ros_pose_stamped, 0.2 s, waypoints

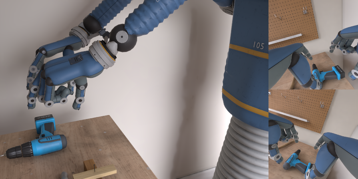R 949 -209 184, 26 32 -91, 96 4 29, 83, tips 26 0 198, 26 149 200, 11 70 120, -18 64 106. L 954 -58 178, 24 -31 -92, -97 -7 -23, 81, tips 26 -2 198, 26 -147 200, 11 -70 119, -18 -65 106. Camera 1029 772 532, -37 -86 -36, -92 40 0
right_pose: {position: {x: 0.9487, y: -0.2087, z: 0.1842}, orientation: {x: -0.658, y: -0.722, z: -0.211, w: 0.011}}
right_gripper: {position: 0.0829}
right_thumb: {thumb_x: 0.0261, thumb_y: 0.0005, thumb_z: 0.1980}
right_index: {index_x: 0.0261, index_y: 0.1486, index_z: 0.1999}
right_middle: {middle_x: 0.0108, middle_y: 0.0699, middle_z: 0.1195}
right_ring: {ring_x: -0.0182, ring_y: 0.0643, ring_z: 0.1062}
left_pose: {position: {x: 0.9537, y: -0.0575, z: 0.1780}, orientation: {x: 0.705, y: -0.681, z: 0.196, w: 0.028}}
left_gripper: {position: 0.0805}
left_thumb: {thumb_x: 0.0263, thumb_y: -0.0022, thumb_z: 0.1980}
left_index: {index_x: 0.0264, index_y: -0.1473, index_z: 0.1999}
left_middle: {middle_x: 0.0108, middle_y: -0.0699, middle_z: 0.1191}
left_ring: {ring_x: -0.0180, ring_y: -0.0647, ring_z: 0.1060}

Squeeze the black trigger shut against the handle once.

right_pose: {position: {x: 0.9479, y: -0.2079, z: 0.1847}, orientation: {x: -0.658, y: -0.722, z: -0.211, w: 0.012}}
right_gripper: {position: 0.0830}
right_thumb: {thumb_x: 0.0262, thumb_y: 0.0004, thumb_z: 0.1981}
right_index: {index_x: 0.0262, index_y: 0.1489, index_z: 0.1999}
right_middle: {middle_x: 0.0108, middle_y: 0.0698, middle_z: 0.1196}
right_ring: {ring_x: -0.0182, ring_y: 0.0643, ring_z: 0.1064}
left_pose: {position: {x: 0.9532, y: -0.0574, z: 0.1780}, orientation: {x: 0.705, y: -0.681, z: 0.195, w: 0.028}}
left_gripper: {position: 0.0806}
left_thumb: {thumb_x: 0.0264, thumb_y: -0.0018, thumb_z: 0.1979}
left_index: {index_x: 0.0264, index_y: -0.1475, index_z: 0.1999}
left_middle: {middle_x: 0.0109, middle_y: -0.0699, middle_z: 0.1193}
left_ring: {ring_x: -0.0180, ring_y: -0.0644, ring_z: 0.1056}
